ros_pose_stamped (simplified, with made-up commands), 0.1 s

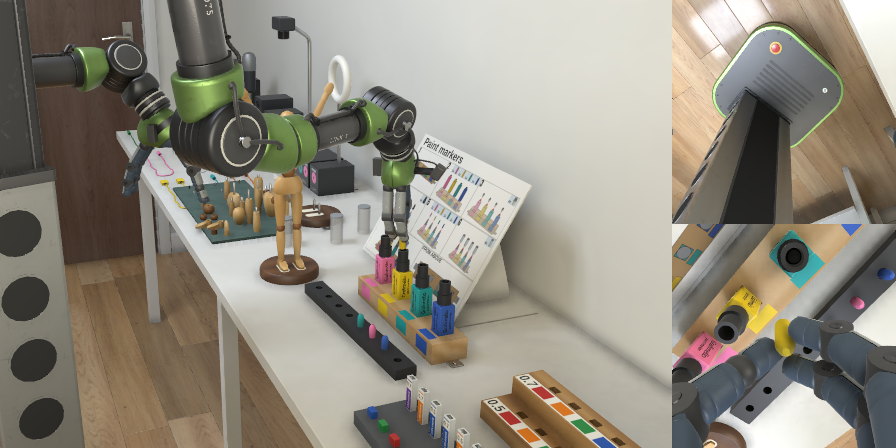R 535 -150 189, 1 -6 -100, -85 -53 2, 2, tips 0 -11 146, 12 11 148, -12 6 146. L 236 160 243, 0 0 -100, 57 -82 0, 126, tips 0 75 145, 12 -74 147, -12 -74 147. Base. Camera -415 -1144 697, 59 73 -34, 78 -63 1
right_pose: {position: {x: 0.5354, y: -0.1501, z: 0.1893}, orientation: {x: 0.875, y: -0.483, z: 0.020, w: 0.024}}
right_gripper: {position: 0.0023}
right_thumb: {thumb_x: 0.0000, thumb_y: -0.0109, thumb_z: 0.1456}
right_index: {index_x: 0.0115, index_y: 0.0112, index_z: 0.1478}
right_middle: {middle_x: -0.0115, middle_y: 0.0057, middle_z: 0.1457}
left_pose: {position: {x: 0.2357, y: 0.1602, z: 0.2433}, orientation: {x: -0.954, y: -0.300, z: 0.001, w: 0.002}}
left_gripper: {position: 0.1261}
left_thumb: {thumb_x: 0.0000, thumb_y: 0.0752, thumb_z: 0.1454}
left_index: {index_x: 0.0115, index_y: -0.0741, index_z: 0.1465}
left_middle: {middle_x: -0.0115, middle_y: -0.0741, middle_z: 0.1465}
base: {forward: 0.0000, left: 0.0000, turn_left: 0.000}

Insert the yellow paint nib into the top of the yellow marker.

right_pose: {position: {x: 0.5698, y: -0.1201, z: 0.1900}, orientation: {x: 0.894, y: -0.445, z: 0.030, w: 0.032}}
right_gripper: {position: 0.0000}
right_thumb: {thumb_x: 0.0000, thumb_y: -0.0087, thumb_z: 0.1441}
right_index: {index_x: 0.0115, index_y: 0.0059, index_z: 0.1460}
right_middle: {middle_x: -0.0115, middle_y: 0.0061, middle_z: 0.1455}
left_pose: {position: {x: 0.2359, y: 0.1603, z: 0.2433}, orientation: {x: -0.954, y: -0.300, z: 0.001, w: 0.002}}
